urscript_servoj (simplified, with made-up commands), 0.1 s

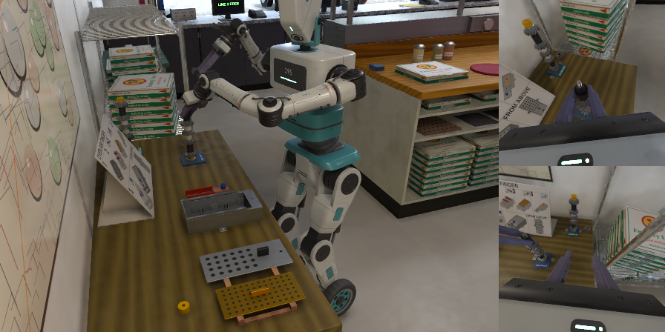R joints 128 122 -74 143 -91 100 34, 290 -479 347, 67 -23 -71, -33 -95 0, 50. L joints 78 -11 -73 70 -107 58 -2, 460 -301 223, 13 -70 -71, -98 -19 0, 27. Torso joints 376. Base. Camera 1093 1242 818, -46 -76 -46, -85 53 -3
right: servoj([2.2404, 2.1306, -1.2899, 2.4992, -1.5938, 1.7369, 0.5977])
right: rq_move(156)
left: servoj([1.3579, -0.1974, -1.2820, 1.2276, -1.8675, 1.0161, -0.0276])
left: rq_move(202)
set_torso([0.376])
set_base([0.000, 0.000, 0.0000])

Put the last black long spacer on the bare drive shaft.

left: servoj([1.3507, -0.1934, -1.2871, 1.2305, -1.8713, 1.0109, -0.0283])
left: rq_move(254)
set_base([0.000, 0.000, 0.0001])
